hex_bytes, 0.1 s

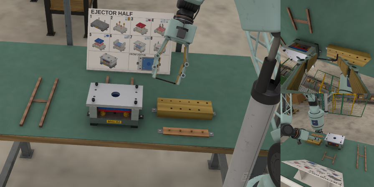R 163 929 1281, -24 77 -59, 97 23 -9, 93. Base. Camera 1069, 3 63 78, 100 -5 0

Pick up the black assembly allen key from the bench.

79E78185088876887D85F800800800
